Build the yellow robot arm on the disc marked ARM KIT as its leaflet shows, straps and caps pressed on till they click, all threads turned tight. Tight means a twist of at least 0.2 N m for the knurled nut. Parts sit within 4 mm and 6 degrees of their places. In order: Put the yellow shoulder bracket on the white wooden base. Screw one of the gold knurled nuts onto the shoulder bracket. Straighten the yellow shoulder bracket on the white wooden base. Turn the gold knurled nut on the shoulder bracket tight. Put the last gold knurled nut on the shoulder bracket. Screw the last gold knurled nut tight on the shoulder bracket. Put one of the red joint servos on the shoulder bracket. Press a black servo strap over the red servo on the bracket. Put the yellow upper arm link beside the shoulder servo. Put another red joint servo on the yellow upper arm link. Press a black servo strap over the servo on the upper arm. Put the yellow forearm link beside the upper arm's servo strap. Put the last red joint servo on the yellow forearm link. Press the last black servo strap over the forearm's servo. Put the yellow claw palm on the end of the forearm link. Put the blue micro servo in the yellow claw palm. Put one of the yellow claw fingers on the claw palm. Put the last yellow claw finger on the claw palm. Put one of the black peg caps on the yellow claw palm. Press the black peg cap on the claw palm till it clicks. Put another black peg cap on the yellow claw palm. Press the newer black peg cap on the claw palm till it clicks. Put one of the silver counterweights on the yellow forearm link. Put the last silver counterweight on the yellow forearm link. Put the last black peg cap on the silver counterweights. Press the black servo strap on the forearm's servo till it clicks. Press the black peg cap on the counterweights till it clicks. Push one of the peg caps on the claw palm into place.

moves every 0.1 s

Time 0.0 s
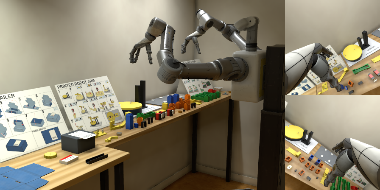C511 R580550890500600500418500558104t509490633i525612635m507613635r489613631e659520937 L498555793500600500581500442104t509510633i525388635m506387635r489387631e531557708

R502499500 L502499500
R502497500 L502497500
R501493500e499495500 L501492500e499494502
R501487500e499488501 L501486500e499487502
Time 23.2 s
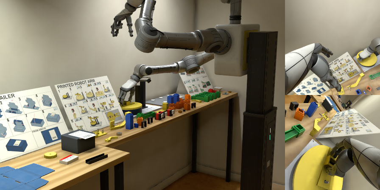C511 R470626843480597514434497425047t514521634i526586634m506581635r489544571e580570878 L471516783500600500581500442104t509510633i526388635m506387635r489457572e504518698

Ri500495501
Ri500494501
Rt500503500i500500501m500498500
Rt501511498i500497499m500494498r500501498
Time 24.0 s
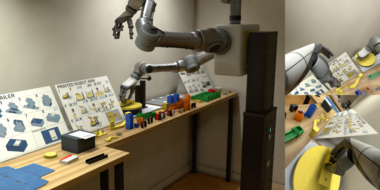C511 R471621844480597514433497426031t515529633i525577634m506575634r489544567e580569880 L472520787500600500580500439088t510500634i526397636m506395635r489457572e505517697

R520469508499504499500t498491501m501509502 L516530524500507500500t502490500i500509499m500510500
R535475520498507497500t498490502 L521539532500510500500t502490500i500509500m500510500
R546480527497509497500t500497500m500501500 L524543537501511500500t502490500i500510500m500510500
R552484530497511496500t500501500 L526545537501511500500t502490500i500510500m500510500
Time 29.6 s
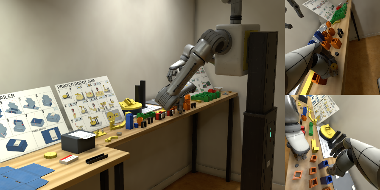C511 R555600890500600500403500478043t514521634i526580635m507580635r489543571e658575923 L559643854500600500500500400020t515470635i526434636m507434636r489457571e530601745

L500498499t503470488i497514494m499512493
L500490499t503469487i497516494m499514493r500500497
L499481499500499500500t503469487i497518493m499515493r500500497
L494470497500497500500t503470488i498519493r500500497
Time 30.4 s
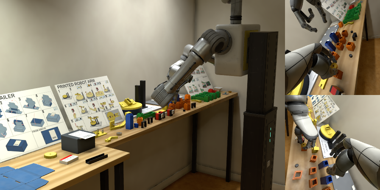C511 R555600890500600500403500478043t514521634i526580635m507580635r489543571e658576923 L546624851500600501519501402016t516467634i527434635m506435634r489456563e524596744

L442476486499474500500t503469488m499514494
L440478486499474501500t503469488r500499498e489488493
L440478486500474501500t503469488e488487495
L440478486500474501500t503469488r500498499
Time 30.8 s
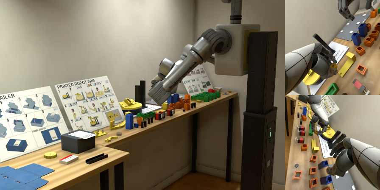C511 R555599890500600500402500478043t514521634i526580635m507580635r489543571e658575923 L521614846500600501554500416015t516466634i528436635m505434635r489455561e520591741

L440478486499474501500t503470488i495516494m501516493
L440478487499474501500t503470488
L440478487500473501500t503470488
L440478486500473501500t503470488i496517493
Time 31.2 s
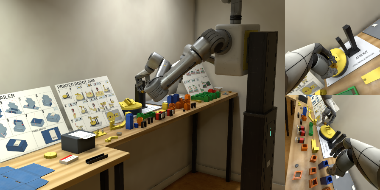C511 R555600890500600500403500478043t514521634i526580635m507580635r489543571e658575923 L495605840501600500582500443016t516466634i527435636m507434635r489453560e515587742

L440478486499474501500t503470488e486484513
L440478486499474501500t502470488e485481515
L443484487500474501500t502470488e488483516
L456507490500480501500t502470488
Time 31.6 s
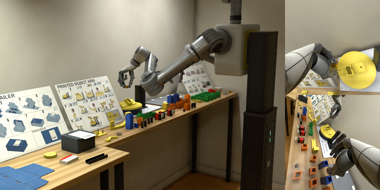C511 R555599890500600500402500478043t514521634i526580635m507580635r489543571e659575923 L469597835501600500598499478016t516466634i527435635m507434635r489453560e510580748

L473531493500488502500t502470488
L487541496500494502500t502470488
L497539497t502470488
L500531498t502470488
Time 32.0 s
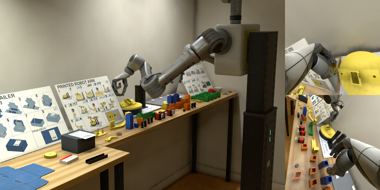C511 R555600889500600500403500478043t514521634i526580635m507580635r489543571e659575923 L461612833501600500599499490016t516466634i527435635m507434635r489453560e513584748

L501524499t502470488
L501516500t502470488e502503500
L501511499t501477492i496514495m500513494
L501507499t501479493i496513495m500512494
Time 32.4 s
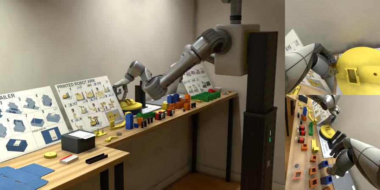C511 R555600890500600500403500478043t514521634i526580635m507580635r489543571e659575923 L461620833500600500599500489016t516467634i527435635m507434635r489453560e515587747

L501505499t501479493
Lt501479493m499511495
L501501499t501478492
Lt501478493
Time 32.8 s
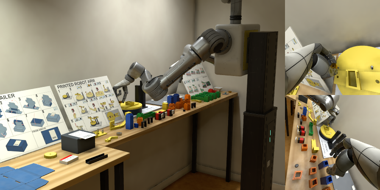C511 R555599889500600500403500478043t514521634i526580635m507580635r489543571e659575923 L461622833500600500599500489016t516467634i526435635m506435635r489453560e516587747

Lt501478493m501511495
Lt501478493
Lt501478493
L500498500t501478493i498512496
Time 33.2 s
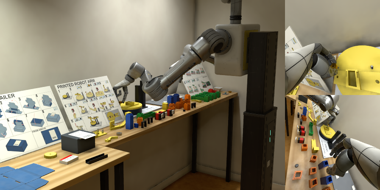C511 R555600890500600500403500478043t514521634i526580635m507580635r489543571e659575923 L462622833500600500599500489017t516468634i526435635m506435635r489453560e516587747

L500498502t501478493
L500499503t501478493
L500499502t501478492
L500498501t501478492
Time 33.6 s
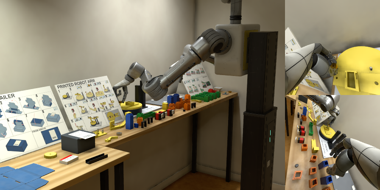C511 R555600890500600500403500478043t514521634i526580635m507580635r489543571e659575923 L461622834500600500599500489016t516468634i527435635m507434635r489453560e516587748

L500498500501500501500t501478492i497512495
Lt501478493
Lt500478493
Lt501478493
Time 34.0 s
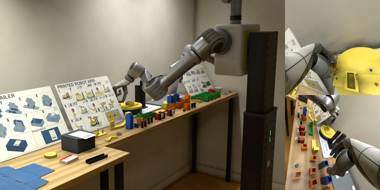C511 R555599889500600500403500478043t514521634i526580635m507580635r489543571e659575923 L461622835499600501599501489016t516468634i527435635m507434635r489453560e516587748

Lt501478493
L501500498t501478493
L501502498501500500500t501478493
L501503498t501478493
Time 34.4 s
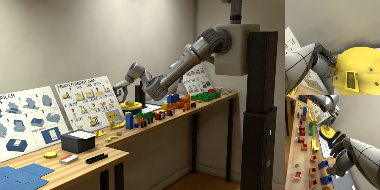C511 R555600890500600500403500478043t514521634i526580635m507580635r489543571e659575923 L461623834499600502599501489016t516468634i527435635m507435635r489453560e516588747

L501504499501500500500t501478493
L501504499t501478493
L501504499t501478493
L501504499t501478493
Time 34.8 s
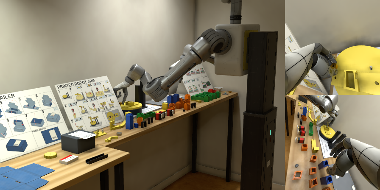C511 R555600890500600500403500478043t514521634i526580635m507580635r489543571e659575923 L461625834499600502599501489016t516468634i527435635m507434635r489453560e517589747

L501504500t501478493
L501504499t501476492i496513496
L501498499t501476492
Lt501475491i497514495m500512495
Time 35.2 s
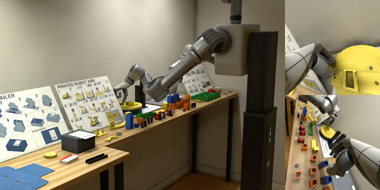C511 R555600890500600500403500478043t514521634i526580635m507580635r489543571e659575923 L461625834499600502599501489017t516467634i526435636m507434635r489453560e517589747

Lt501476491i497515494m500513494
Lt501475491
Lt501475491
Lt501475492
L501499499500502500500t500482495i497510497m500509497
L501499499499512500500t500495499i499503499m500503499
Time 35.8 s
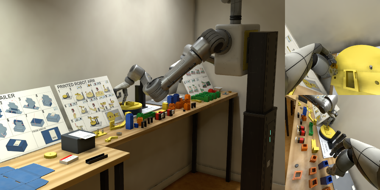C511 R555600890500600500403500478043t514521634i526580635m507580635r489543571e659575923 L461625834499600502599501486017t516468634i526435635m507434635r489453560e517589747

L502499498498524500500t500500499i500499500m500499500
L502499497498540499500t500501500
L501499497499552499500e480470463
L501499498501557499500
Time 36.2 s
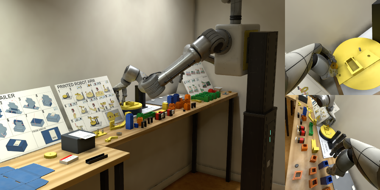C511 R555599889500600500403500478043t514521634i526580635m507580635r489543571e659575923 L461625834500600499571499430021t515469634i527432636m507432635r489453560e511581735

L501499498501554499500t500502499i499500499m500499499
L501499498502541499500t500503499i499498499m500497499
L501498499502523499500t500502500m501497500
L502498499501500500500m501498500
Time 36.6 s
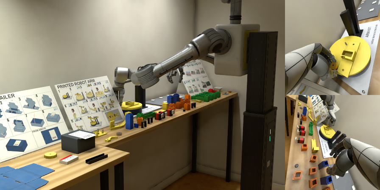C511 R555600890500600500402500478043t514521634i526580635m507580635r489543571e659575923 L461625834499600500530500405026t515471634i526429635m507429635r489453560e504568729

L502498499501480500500
L502499500500463499500m500501500
L501500500500451500500i500501500
L501500500500445501500m499502500
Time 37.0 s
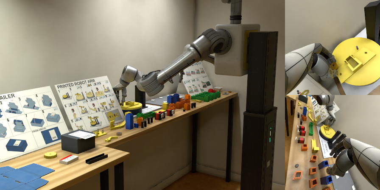C511 R555599889500600500402500478043t514521634i526580635m507580635r489543571e659575923 L461625833501600500578500437026t515471634i526429635m507429635r489453560e510578732

L501500501500444501500i500502500
L501499501499444501500e516522553
L501500501498444501500
L501499501498444501500i500501500
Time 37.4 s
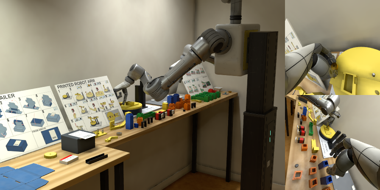C511 R555599889500600500403500478043t514521634i526580635m507580635r489543571e658575923 L461625834501600502599499516025t515471634i526431635m507430635r489453560e518589752

L502499501498448501500t500498500i499502500m500502500r500504511e513501562
L502498501498462501500i499500500m500499500
L501499500498478501500t500495499i499502499m500502499r500502508
L501499499499499500500t501490498i499505499m500505499r500499499
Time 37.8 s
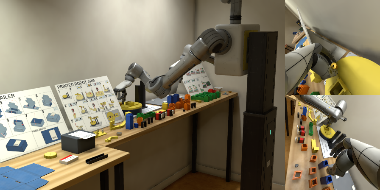C511 R555600890500600500403500478043t514521634i526580635m507580635r489543571e658575923 L461625834500600500581500559021t515468634i526431635m507431635r489457571e522589770

L501499498500519500500t501484496i499508498m500508498r500500497
L501499497500538500500t500491498i499506499m500504499r500500497e489501458
L501499498500550500500t500491497i499506498m500504498r500500497
L501499498500555500500t500490497m500505498r500500497
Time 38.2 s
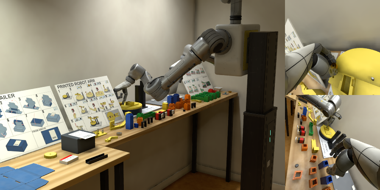C511 R555599890500600500403500478043t514521634i526580635m507580635r489543571e659575923 L461625834500600499600500503019t516467633i526432635m507432635r489456566e518589755

L501500497501556500500t501487497i499508498m500507498r500499497e483483444
L501499497501555499500t501486496i499509498m500508497r500499497
L501499497501555499500t501485496r500499497
L501500498501556499500t500488496r500499497
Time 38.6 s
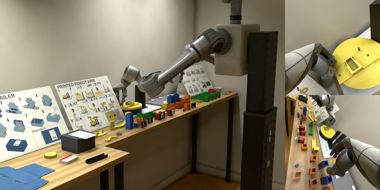C511 R555600889500600500402500478043t514521634i526580635m507580635r489543571e659575923 L461625834499600499570499428017t516466634i526432635m507432635r489455562e511580734

L501499498501552499500t500492498i499505499m500505499r500499499
L500499497502538499500t500498500i500501500m500501500r500500501
L500499498502521499500t500501500i500499500m500499500r500501502
L501499498501500499500
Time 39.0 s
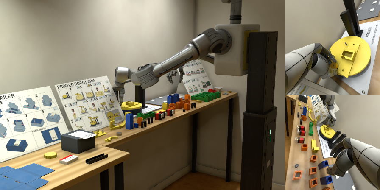C511 R555600890500600500403500478043t514521634i526580635m507580635r489543571e659575923 L461625834499600500530500405021t516467634i527431636m507430635r489455563e504568729

L501499499500481499500t500501500i500499500
L501499500500463500500t500501500m500499500
L501500500500450500500t500502500i499499500
L501500500500445501500t500501500i499500499
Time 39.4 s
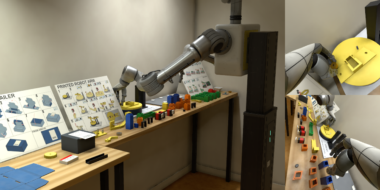C511 R555599889500600500403500478043t514521634i526580635m507580635r489543571e659575923 L461625833501600500578499438024t515469634i527429636m507429635r489456563e509578732

L501499501500445501500e517529542
L501499502499445501500
L501499501498445501500
L501499501498444501500i500499500r500500501
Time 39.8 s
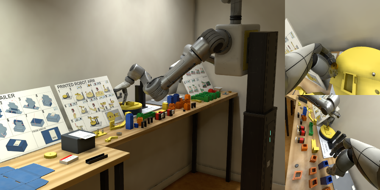C511 R555599889500600500403500478043t514521634i526580635m507580635r489543571e658575923 L461625834501600502599499515025t515470634i526429635m507429635r489456563e517589751

L501499501498448501500t500501500i499501500m500502500r500501508e512500563
L502498501498461501500t500499500i499500500m500501500
L502498500498478501500t500494499i499503500m500503499r500500504
L501499499499500500500t501487497i499505499m500505498r500499498
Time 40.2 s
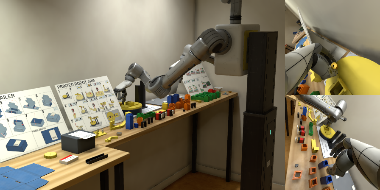C511 R555600890500600500403500478043t514521634i526580635m507580635r489543571e658575923 L461625834500600501581500559021t516468634i525430635m507431635r489456570e522589770

L500499499499520500500t501483495i499507498m500507497r500500497
L500499498500538500500t501488496m500505498r500500497e489499460
L500499498500550500500t501487496m500505498r500500497
L500499498501555500500t501486496i500507498r500500497e484490442
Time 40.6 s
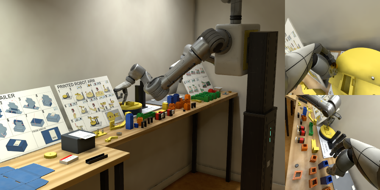C511 R555599889500600500403500478043t514521634i526580635m507580635r489543571e659575923 L461625834500600499600500503018t516466633i525431635m507433634r489456566e518589755

L500499498501556499500t501485496m500506498r500499497
L501499498501556499500t501485496r500499497e482476450
L501499499501556499500t501486496r500499497
L501499499501556499500t501486496
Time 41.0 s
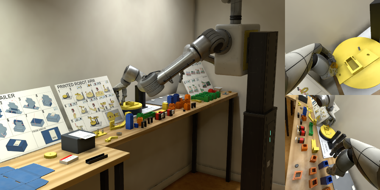C511 R555599889500600500402500478043t514521634i526580635m507580635r489543571e659575923 L461626834499600498570499428018t516466633i526431635m507432634r489455562e510579734

L501499499502552499500t501486496i499508498r500499498
L501498499502539499500t501487496
L501498499502524499500t501486496r500499499
L501498499501512499500t501487496
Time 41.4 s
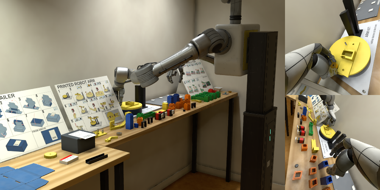C511 R555600889500600500403500478043t514521634i526580635m507580635r489543571e659575923 L461625834499600500527500404018t516466633i526431635m507432635r489454560e503566729

L502498499t501486496
Lt501487496
Lt500487496
Lt500487496
Lt500487496
Lt500487496
Lt500487496
Lt500490497i499507498m499505498
Lt500496499i499503499m500502499
L502499499t500501500i500499500m501500500
L502499499500491500500m501500500
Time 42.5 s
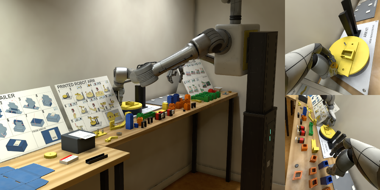C511 R555600889500600500403500478043t514521634i526580635m507580635r489543571e659575923 L461625833500600500525500403020t516466633i526429635m507431635r489454560e503565729

L502499500500479500500t500501500m500499500
L502500500500464500500t500501500i500499500
L501500500500452500500
L501499501500446501500
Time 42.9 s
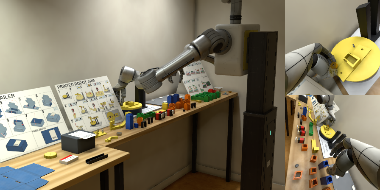C511 R555599889500600500402500478043t514521634i526580635m507580635r489543571e659575923 L461625833501600500568499427023t516468633i526428635m507428635r489454560e508576731

L501499501499444501500m500502499
L501499501499444501500i500501500m500500499r500501501
L501499502499444502500t500501500m500499500r500502504
L501498502499444502500t500501500r500501504e514510564
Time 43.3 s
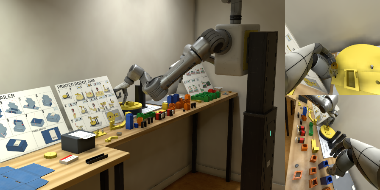C511 R555599889500600500403500478043t514521634i526580635m507580635r489543571e658575923 L461626834501600502600499501024t515469634i526428635m507429634r489455562e517589750

L501498501498446501500t500502501i499501500r500502510
L501498500498458501500i499504500m500503501r500501508
L501498500498473501500t500496500i499502500m500501500r500500505
L501498499499495501500t501488497i500505498m499505498r500499498
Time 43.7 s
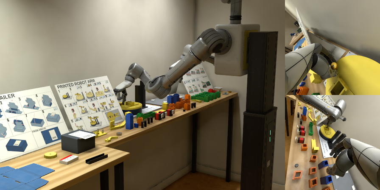C511 R555600890500600500403500478043t514521634i526580635m507580635r489543571e658575923 L461626834500600501581499558023t515470634i525431636m507430635r489456571e522589770

L501498499499515501500t502483495i499508498m499507497r500500497
L500499498500534500500t501484495i499508498m500508497r500500497e489499463
L500499498500548500500t501485496r500500497
L500499497500554500500t501485496r500500497
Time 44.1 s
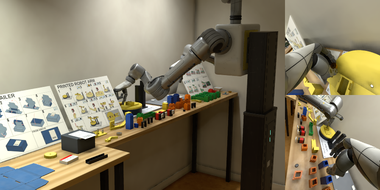C511 R555599890500600500403500478043t514521634i526580635m507580635r489543571e659575923 L461625834500600500598500518018t516466634i525432635m507431635r489456567e518589756

L500499497501555500500t501485496r500500497e483484443
L500499497501556499500t501486496i499506498r500499497
L501499497501556499500t500488496m499506498r500499497
L501499498501556499500t500489497i499505499r500499497
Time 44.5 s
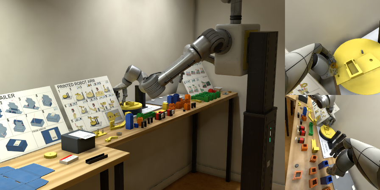C511 R555599890500600500402500478043t514521634i526580635m507580635r489543571e659575923 L462626834500600499579499439018t516466634i525432635m507431635r489455563e511580735

L500499498502554499500t500492498i499504499m500505499
L500498497502541499500t500497499i500502499m501502499r500500501
L500498498502525499500t500501500i500500499m501500500
L500499499501504499500i500500499
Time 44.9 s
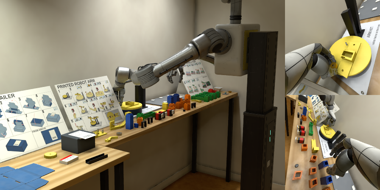C511 R555600890500600500402500478043t514521634i526580635m507580635r489543571e659575923 L461626834499600500530500405020t516467634i526431635m507430635r489455563e503567729

L500498499501485500500t500501500i500499500m500499500
L501499499500466500500t500501500
L501500499500452500500
L501500500500446501500
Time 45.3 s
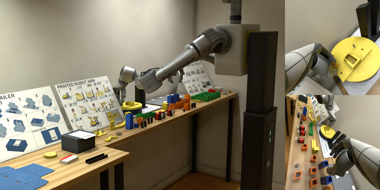C511 R555599889500600500403500478043t514521634i526580635m507580635r489543571e659575923 L461625833501600500568500427024t516468634i526428635m507428635r489455563e509576731

L501499501500445501500i499501500e517531540
L501499502499444501500i499501500
L501499501499444501500m500501500
L501499501499445501500e515510563
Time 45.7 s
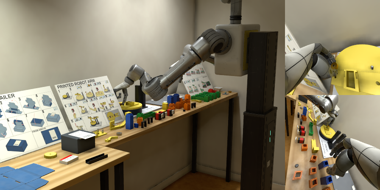C511 R555600889500600500403500478043t514521634i526580635m507580635r489543571e658575923 L461625834501600502600499501024t515469634i525429635m507429635r489455563e517588750

L501499501498447500500t500501500r500502508
L501498501498458500500t500499500i501499500
L502499501498474501500t501494499i500501500m499502500
L502499500498496501500t501488497i500504499m499505498r500499498
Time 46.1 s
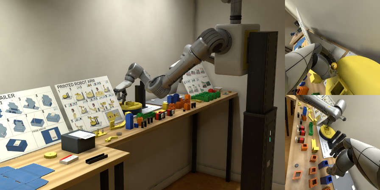C511 R555600890500600500403500478043t514521634i526580635m507580635r489543571e658575923 L461626834500600501581499559023t515469634i525429635m507430635r489457571e522589769

L501498499499516500500t501484495i499508498m499507497r500500497e493499486
L500499498500534500500t501486496r500500497
L500499498500548500500t501486496i499508498m500506498r500500497e485496448
L500499497500555500500t501486496i499507498r500500497
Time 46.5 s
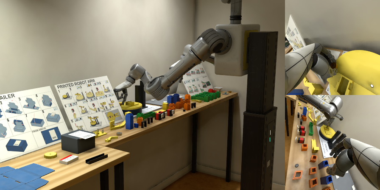C511 R555599890500600500403500478043t514521634i526580635m507580635r489543571e659575923 L461626834500600500598500518018t516466633i525431635m506432634r489457567e518589756

L500499498501556500500t501486496r500499497
L500499498501555499500t501486496r500499497e483477449
L501499498501555499500t500486496r500499497
L500499498501556499500t500486496r500499497
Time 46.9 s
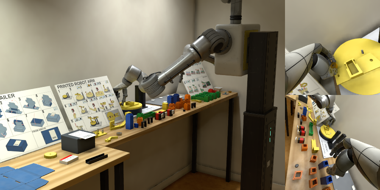C511 R555599889500600500402500478043t514521634i526580635m507580635r489543571e659575923 L461626834499600499580500440018t516466633i526431635m506432634r489455563e510579734

L500499498501554499500t500487496r500499498
L500498498502542499500t500487496r500499499
L500498498502527499500t500487496r500499499
L501498499501514499500t500487496
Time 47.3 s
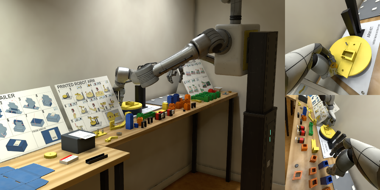C511 R555600890500600500402500478043t514521634i526580635m507580635r489543571e659575923 L461626834499600500530500404018t516465633i526431635m506432634r489454560e503566729

L501498499t500487496
Lt500487496m500507498
Lt500487496
Lt500490497i499506498m500506498
Lt500496499i500503499m500502499
Lt500501500i500499500m500500499
